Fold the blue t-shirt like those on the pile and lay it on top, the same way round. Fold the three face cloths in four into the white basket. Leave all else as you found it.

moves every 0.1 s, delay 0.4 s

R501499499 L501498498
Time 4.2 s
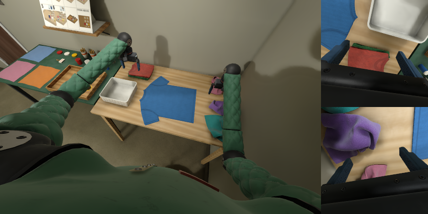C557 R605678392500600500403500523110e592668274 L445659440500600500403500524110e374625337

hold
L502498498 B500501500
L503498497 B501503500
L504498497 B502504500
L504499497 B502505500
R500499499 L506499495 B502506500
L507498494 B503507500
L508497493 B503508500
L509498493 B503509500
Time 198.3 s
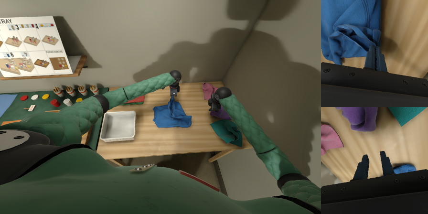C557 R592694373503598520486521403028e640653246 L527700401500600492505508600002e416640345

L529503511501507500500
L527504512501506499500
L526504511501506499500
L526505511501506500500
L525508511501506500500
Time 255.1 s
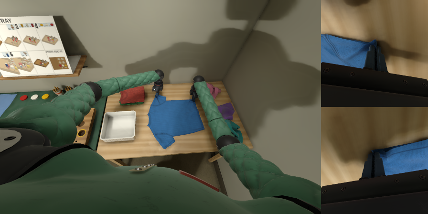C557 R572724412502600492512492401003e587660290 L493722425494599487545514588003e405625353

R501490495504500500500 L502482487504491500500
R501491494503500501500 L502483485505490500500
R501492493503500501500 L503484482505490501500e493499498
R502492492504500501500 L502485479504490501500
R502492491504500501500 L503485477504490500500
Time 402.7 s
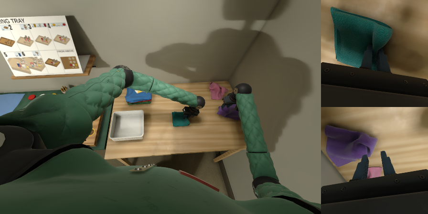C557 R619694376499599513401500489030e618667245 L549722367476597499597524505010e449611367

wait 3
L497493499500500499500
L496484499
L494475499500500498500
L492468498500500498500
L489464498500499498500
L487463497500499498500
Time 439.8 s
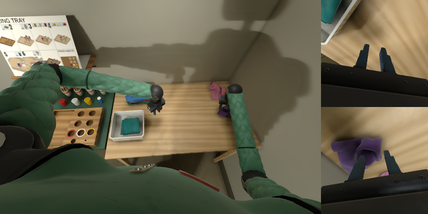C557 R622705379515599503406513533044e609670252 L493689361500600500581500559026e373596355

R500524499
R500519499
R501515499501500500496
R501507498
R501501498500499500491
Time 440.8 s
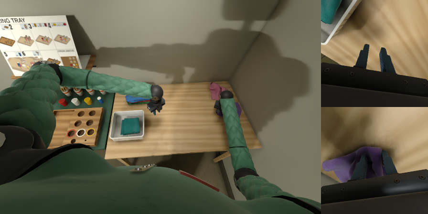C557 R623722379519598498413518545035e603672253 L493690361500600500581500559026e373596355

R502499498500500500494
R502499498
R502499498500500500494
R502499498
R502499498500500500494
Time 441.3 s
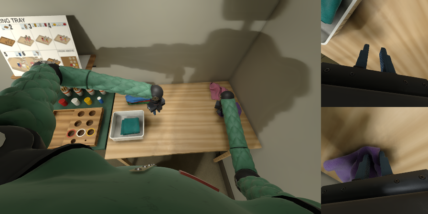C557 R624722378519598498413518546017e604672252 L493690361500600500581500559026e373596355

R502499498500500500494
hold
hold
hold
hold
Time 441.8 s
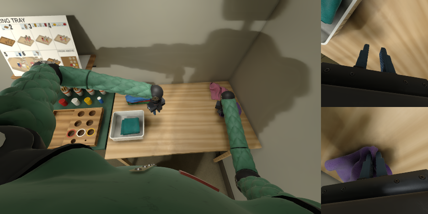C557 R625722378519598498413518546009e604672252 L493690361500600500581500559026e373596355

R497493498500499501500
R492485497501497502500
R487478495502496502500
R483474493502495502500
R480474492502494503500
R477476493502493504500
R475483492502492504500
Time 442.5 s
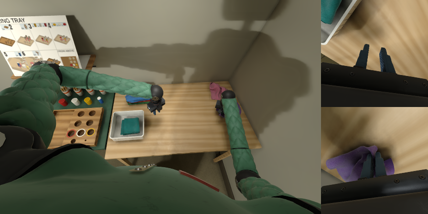C557 R621716377517599500411515543007e604673250 L493690361500600500581500559026e373596355

R474490491501492503500
R472494490501492503500
R470496491501492503500
R467498489501491503500
R465498489501491503500
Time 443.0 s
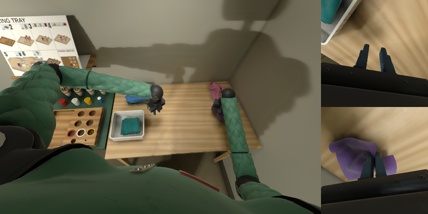C557 R608706373511599506405509530006e603674245 L493690361500600500581500559026e373596355

R465498489501491503500
R466498489501491503500
R467499489501492503500
R469500490501493502500
R468501490500494501500
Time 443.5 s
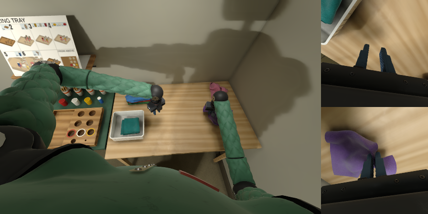C557 R590705368505599509401503514006e598677239 L493690361500600500581500559026e373596355

R469503489500496501500
R469504490500496501500
R469506490500496500500
R469508490500496500500
R471510490500496500500
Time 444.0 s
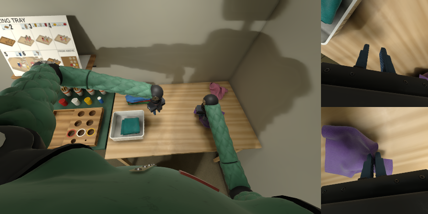C557 R572706363501599510400500502006e593679235 L493690362500600500581500559026e373596355

R470512490500496501500
R470512491500496501500
R474511492500496500500
R476511492500496500500
R482509493501497500500
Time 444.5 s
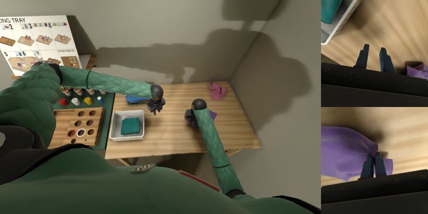C557 R554712358500599510400500495006e587681232 L493690362500600500581500559026e374596355

R487506495
R494502497500499501500
hold
R501499499
hold
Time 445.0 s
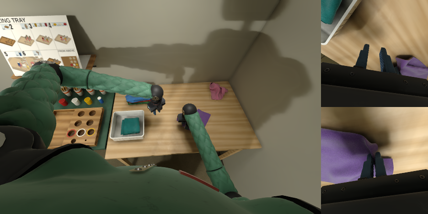C557 R543718355500599511401501489006e582682230 L493690362500600500581500559026e374596356

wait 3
R501499499
hold
hold
R501499499
hold
R501499499500500500512
R501501499
R501500499500500500526
R500496499
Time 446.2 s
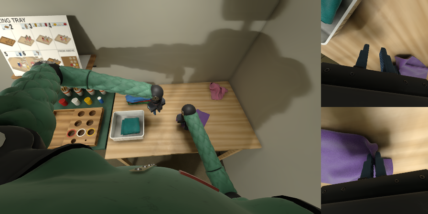C557 R542718355499599510401500489006e582682230 L493690362500600500581500559026e374596356

R501490499
R502483499
R508474501500497500500
R517466505500493500500
R524468509500490500497
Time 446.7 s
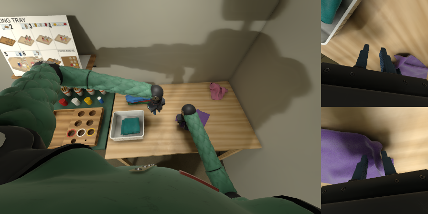C557 R542717355499599510401500489032e582682230 L493690362500600500581500559026e374596356

R527479510500488500500
R528489509500486500500
R530495510500485499500
R531498510499484499500
R531498511499484500500
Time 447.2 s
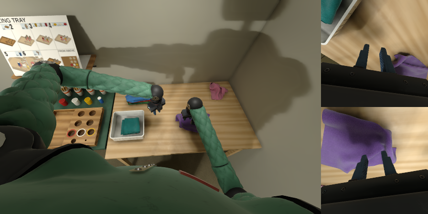C557 R552703358498599510403500475029e592679236 L493690362500600500581500559026e374596356

R532499511499484500500
R533499511499484499500
R534500511499484499500
R536500511500484500500
R536500511500484500500
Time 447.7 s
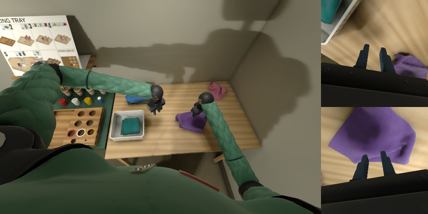C557 R568702364496600507415501447029e609672242 L493690361500600500581500559026e373596355

R538501512499484499500
R537501513499485499500
R535502512499486499500e516487514
R529501509500489500500
R522501506500492500500
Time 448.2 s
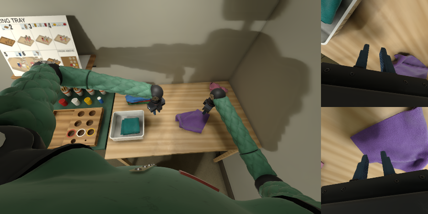C557 R588703371496600504436501423029e625663248 L493690361500600500581500559026e373596355

R514499504500495499500
R506499501
hold
hold
hold
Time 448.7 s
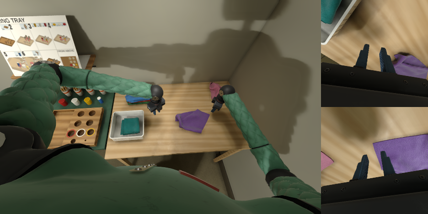C557 R602704376496600502452500412029e633657251 L493689361500600500581500559026e373595355

hold
hold
R499499499
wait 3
R497503499499499500500
R494509498498498500500
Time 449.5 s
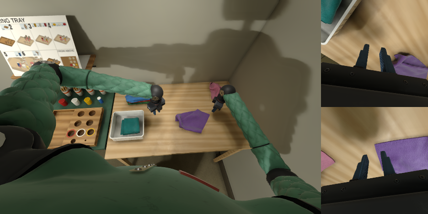C557 R602704376496600502452500412029e633657251 L493689361500600500581500559026e373595355

R491514498497497500500
R491517498496497500500
R492521499495497500500
R495523499495497499500
R497522499497498499500
R499520498
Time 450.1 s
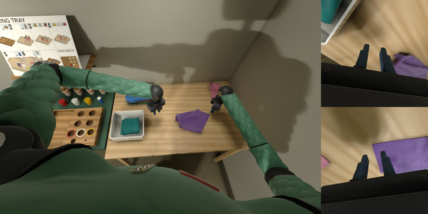C557 R599709376496600498455497411029e630658254 L493689361500600500581500559026e373595355

R500515498
R501510498500500500496
R500505498
R499501498500500500490
R499499497
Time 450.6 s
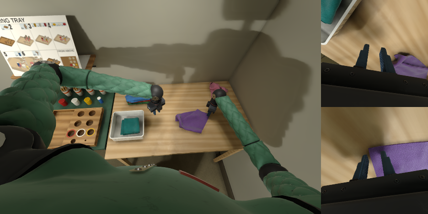C557 R597721376497600492458492410029e627660256 L493689361500600500581500559026e373595355

R500499497500500500497
R499499497
R499499497500500500497
R499499497
R500499497501501500497
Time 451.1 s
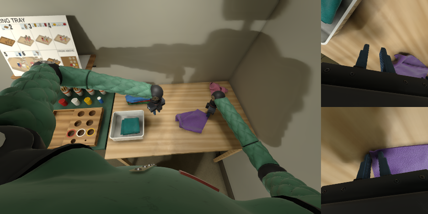C557 R597724375497600492458491410016e627660256 L493689361500600500581500559026e373595355

R500499497
R500500497500500500497
R499500497
R499500497
hold
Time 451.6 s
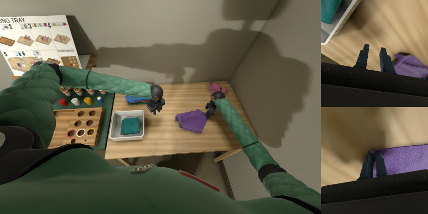C557 R596723374497600492457492410009e627660254 L493689361500600500581500559026e373595355

hold
R500500498500500500490
hold
hold
hold
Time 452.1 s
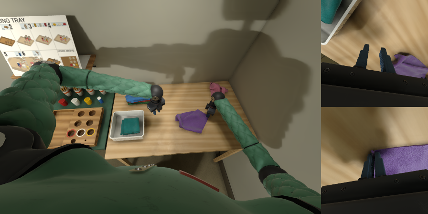C557 R596723373497600492458491410005e627660254 L493689361500600500581500559026e373595355

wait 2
R499492499502500499500
R498484499504500498500
R497476498507500497500
R494471498509500497500
R492467498510500496500
R491466498510501495500
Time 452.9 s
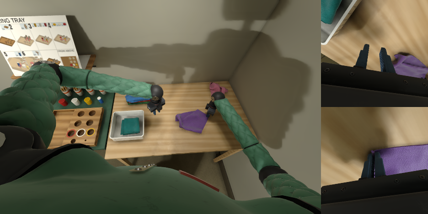C557 R595721373498600494458494410004e628660253 L493689361500600500581500559026e373595355

R488466497509500496500e500501496
R486468497509500496500
R484470496508500496500
R482471494508499496500
R479471492508499497500
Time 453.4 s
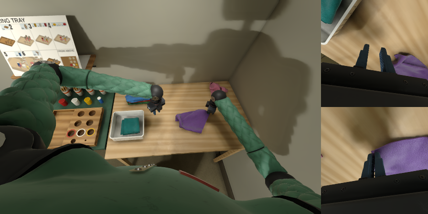C557 R591705372506599511457512410004e632659247 L493689361500600500581500559026e373595355

R477472491508500497500
R476472491507500496500
R476472490507499496500
R476473490508499497500
R477473490508500497500
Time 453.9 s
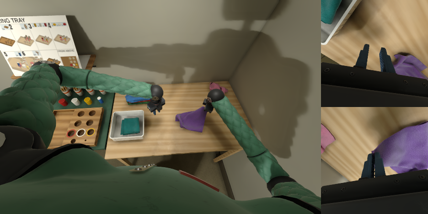C557 R581689370512596526459529413004e631660245 L493689361500600500581500559026e373595355

R477471490508499497500
R479472490507499497500
R480472490507499497500
R480473490507499497500
R481474490506500497500
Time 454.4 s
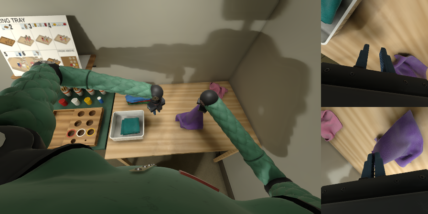C557 R568674365518590539463543418004e629662246 L493689361500600500581500559026e373596355

R483477491505500497500
R487482492505499498500
R491487494504499499500
R497492496
R500497498
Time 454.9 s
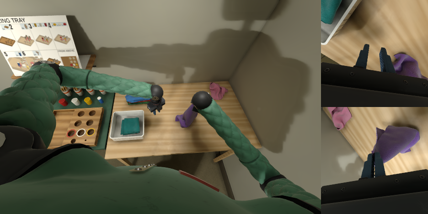C557 R557660360523584550466555424004e625663250 L493689362500600500581500559026e373596355

hold
hold
hold
hold
hold
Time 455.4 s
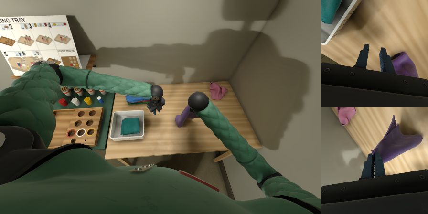C557 R554655358523581554468559426004e625663251 L493689362500600500581500559026e373596355

R502499498
hold
R501499499
hold
hold
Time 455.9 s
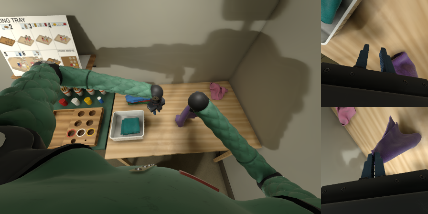C557 R554655358523581554468559426004e625663250 L493689362500600500581500559026e373596355

hold
hold
hold
hold
hold
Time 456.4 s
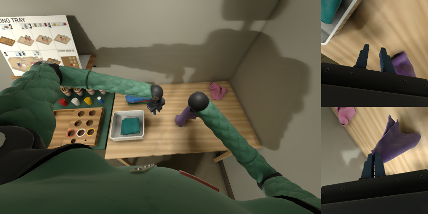C557 R554655358523581554468559426004e625663250 L493689362500600500581500559026e373596355

hold
hold
hold
hold
hold
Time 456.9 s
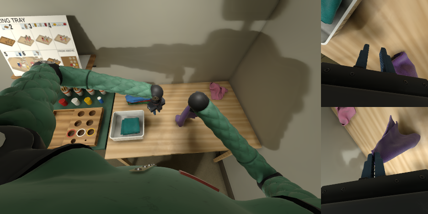C557 R554655358523581554468559426004e625663250 L493689362500600500581500559026e373596355

hold
hold
hold
hold
hold
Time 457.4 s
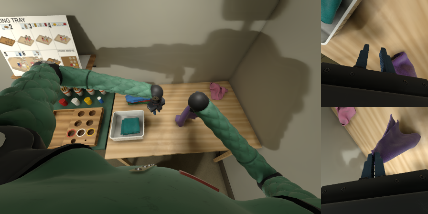C557 R554655358523581554468559426004e625663250 L493689362500600500581500559026e373596355

hold
hold
hold
hold
hold
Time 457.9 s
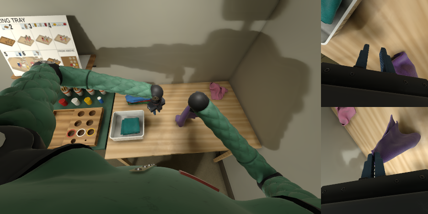C557 R554655358523581554468559426004e625663250 L493689362500600500581500559026e373596355

hold
hold
hold
hold
hold
hold
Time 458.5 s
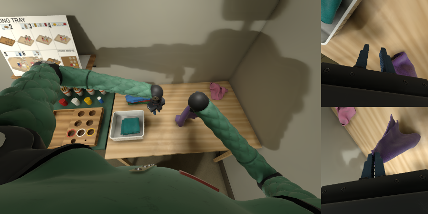C557 R554655358523581554468559426004e625663250 L493689362500600500581500559026e373596355

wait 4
R500501504
R498505511499500500500
R497509517
R495512521498500501500
R495515523497500502500
R495516524497500502500
R494517523496499502500
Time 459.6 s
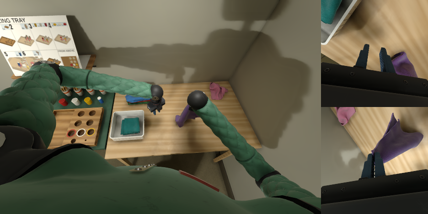C557 R553658363523582553468558425004e623663254 L493689362500600500581500559026e373596356

R494519521495499502500
R493521520495499502500
R493521520496499502500
R492522520495499503500
R492523519495499503500
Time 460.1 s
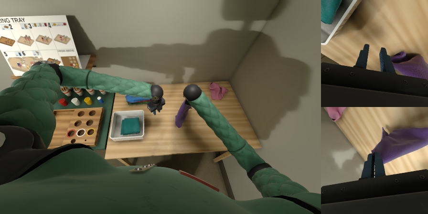C557 R550668376520587546466550420004e616664261 L493689361500600500581500559026e373595355

R492524519494499502500e481501516
R492523519494499502500
R492522519495499503500
R492522519494499503500
R492522518493498503500
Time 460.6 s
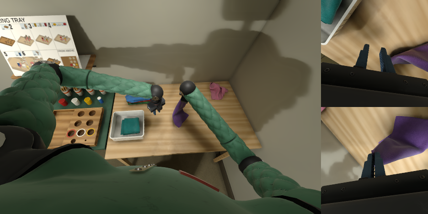C557 R545682388516592537466540415004e608665269 L493689361500600500581500559026e373596355

R492523518493498503500
R492523518493498503500
R492523518493497503500
R491522519493497503500
R491522518493498503500
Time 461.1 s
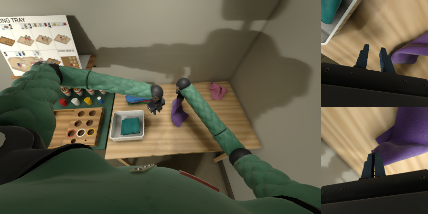C557 R541696399510596526466528410004e599664278 L493690361500600500581500559026e374596355

R491520518493498502500
R492519520492498502500
R491518521492498503500
R491517522492498503500
R491514520492498503500
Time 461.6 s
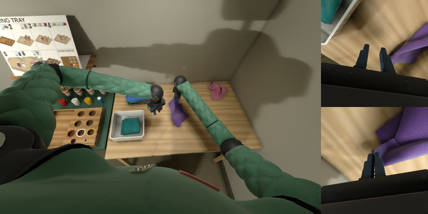C557 R536709410505599512469513406004e589660289 L493690361500600500581500559026e374596355

R492510518493498502500
R494507514495499501500
R496504509497500501500
R499501504498500501500
hold
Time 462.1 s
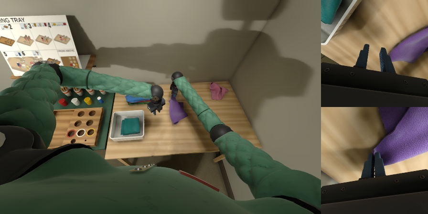C557 R531719422500600496473496404004e576651305 L494690361500600500581500559026e374596354

hold
hold
R501502500497500501500
R500504501493500502510
R500502501493500502509
